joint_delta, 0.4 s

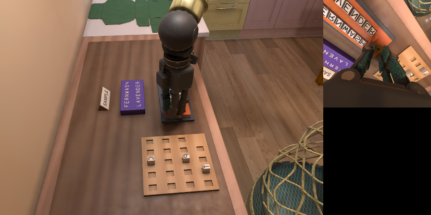R joints 119 12 54 103 -64 -58 33, 675 95 59, -1 1 -100, -65 76 1, 21. Torso joints 527. Camera 631 606 555, 11 -71 -70, -99 -16 1

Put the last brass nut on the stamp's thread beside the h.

R532481456500541535774493
